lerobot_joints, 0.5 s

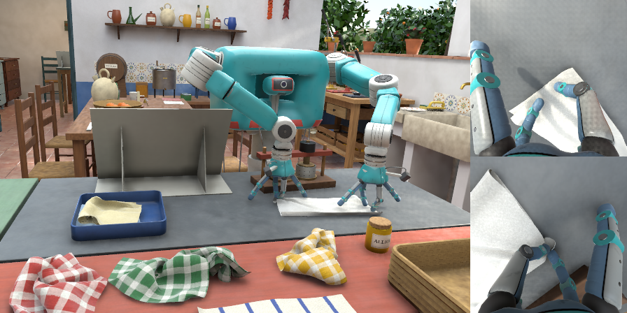R joints 86 36 -105 92 -90 57 77, 447 -133 13, 0 0 -100, -100 8 0, 0, tips 0 -6 123, 88 0 115, 0 6 122, -87 0 116. L joints 81 20 -93 50 -84 69 40, 563 112 13, 0 1 -100, 100 -8 0, 27, tips 0 20 123, 96 0 108, 0 -20 123, -96 0 108. Torso joints 475. Base. Camera 1489 -644 452, -91 32 -26, 32 95 4
{"right_j1.pos": 86.4, "right_j2.pos": 36.1, "right_j3.pos": -104.9, "right_j4.pos": 92.1, "right_j5.pos": -89.6, "right_j6.pos": 57.2, "right_j7.pos": 77.2, "right_grip.pos": 0, "right_thumb_x.pos": 0.0, "right_thumb_y.pos": -6.4, "right_thumb_z.pos": 122.7, "right_index_x.pos": 87.7, "right_index_y.pos": 0.0, "right_index_z.pos": 115.2, "right_middle_x.pos": 0.0, "right_middle_y.pos": 6.0, "right_middle_z.pos": 122.4, "right_ring_x.pos": -86.6, "right_ring_y.pos": 0.0, "right_ring_z.pos": 116.2, "left_j1.pos": 80.7, "left_j2.pos": 19.7, "left_j3.pos": -92.7, "left_j4.pos": 49.6, "left_j5.pos": -84.3, "left_j6.pos": 69.1, "left_j7.pos": 40.5, "left_grip.pos": 21, "left_thumb_x.pos": 0.0, "left_thumb_y.pos": 20.3, "left_thumb_z.pos": 123.0, "left_index_x.pos": 96.3, "left_index_y.pos": 0.0, "left_index_z.pos": 108.4, "left_middle_x.pos": 0.0, "left_middle_y.pos": -19.9, "left_middle_z.pos": 123.1, "left_ring_x.pos": -96.5, "left_ring_y.pos": 0.0, "left_ring_z.pos": 108.3, "t1.pos": 475.1, "forward.pos": 0.0, "left.pos": 0.0, "turn_left.pos": 0.0}

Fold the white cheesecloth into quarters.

{"right_j1.pos": 87.0, "right_j2.pos": 36.4, "right_j3.pos": -104.5, "right_j4.pos": 92.4, "right_j5.pos": -88.8, "right_j6.pos": 57.9, "right_j7.pos": 77.9, "right_grip.pos": 0, "right_thumb_x.pos": 0.0, "right_thumb_y.pos": 21.7, "right_thumb_z.pos": 98.6, "right_index_x.pos": 76.8, "right_index_y.pos": 0.0, "right_index_z.pos": 121.4, "right_middle_x.pos": 0.0, "right_middle_y.pos": -32.0, "right_middle_z.pos": 83.9, "right_ring_x.pos": -81.4, "right_ring_y.pos": 0.0, "right_ring_z.pos": 119.4, "left_j1.pos": 80.5, "left_j2.pos": 19.6, "left_j3.pos": -92.7, "left_j4.pos": 49.4, "left_j5.pos": -84.3, "left_j6.pos": 69.0, "left_j7.pos": 40.3, "left_grip.pos": 22, "left_thumb_x.pos": 0.0, "left_thumb_y.pos": 20.6, "left_thumb_z.pos": 123.7, "left_index_x.pos": 96.0, "left_index_y.pos": 0.0, "left_index_z.pos": 108.9, "left_middle_x.pos": 0.0, "left_middle_y.pos": -20.8, "left_middle_z.pos": 123.6, "left_ring_x.pos": -95.6, "left_ring_y.pos": 0.0, "left_ring_z.pos": 108.7, "t1.pos": 474.8, "forward.pos": 0.0, "left.pos": 0.0, "turn_left.pos": 0.0}
